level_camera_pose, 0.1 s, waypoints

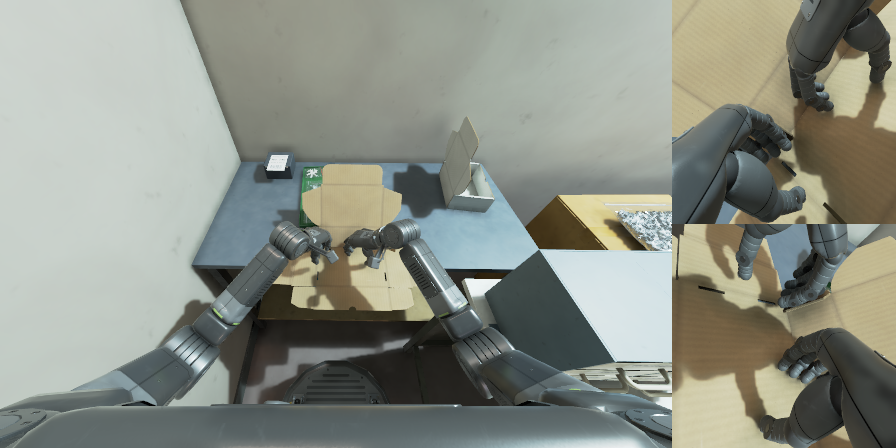R 74 647 398, 0 100 0, -81 0 59, 52, tips 15 13 124, 21 80 125, 4 80 125, -13 81 122, -28 83 109. L -48 617 390, 0 100 0, -44 0 -90, 41, tips 15 -18 124, 21 -74 125, 4 -76 125, -13 -76 122, -27 -78 109. Base. Head 0 50. Camera 664, 0 77 64, 100 0 0
R519662349500600500419500559052t500500500i500500500m500500500r500500500l500500500 L488654348500600500456500410041t500500500i500500500m500500500r500500500l500500500 B500500500 E500500

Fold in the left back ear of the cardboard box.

R524654344500600501425499566039t500507500i499496501m500497500l500499500 L483652338500600500456500410042t500501500i499499501 B501500500 E498500
